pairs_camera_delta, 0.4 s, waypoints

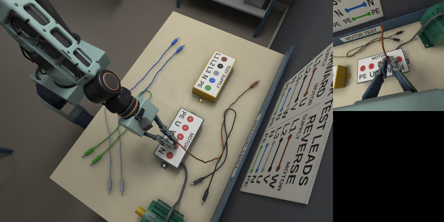R 13 100 600, 60 56 56, -51 82 -27, 11. Base. Camera 700, -5 -35 -94

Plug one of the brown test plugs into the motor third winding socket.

position x=+2 y=+7 z=+21 rotation rx=+0.0 ry=-0.3 rz=-0.2 grip=-11
